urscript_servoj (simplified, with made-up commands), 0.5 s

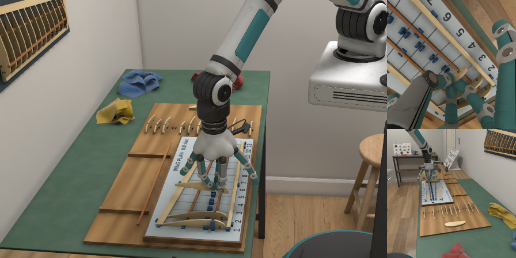R joints -63 43 91 0 46 -31, 322 524 88, 0 -1 -100, -8 100 -1, 2, tips 0 -7 146, 89 -29 145, 6 8 146, -7 8 147, -95 -31 143. Torso joints 717. Base. Camera -86 1622 840, 34 -82 -46, -93 -36 -5
servoj([-1.1074, 0.7501, 1.5950, -0.0016, 0.8037, -0.5418])
rq_move(251)
set_thumb([0.000, -0.007, 0.146])
set_index([0.089, -0.029, 0.145])
set_middle([0.006, 0.008, 0.146])
set_ring([-0.007, 0.008, 0.147])
set_little([-0.095, -0.031, 0.143])
set_torso([0.717])
set_base([0.000, 0.000, 0.0000])

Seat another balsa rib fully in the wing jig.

servoj([-1.1442, 0.8331, 1.4980, -0.0005, 0.8087, -0.6365])
rq_move(255)
set_thumb([0.000, 0.001, 0.141])
set_middle([-0.001, 0.001, 0.140])
set_ring([-0.001, 0.003, 0.143])
set_little([-0.100, -0.032, 0.139])
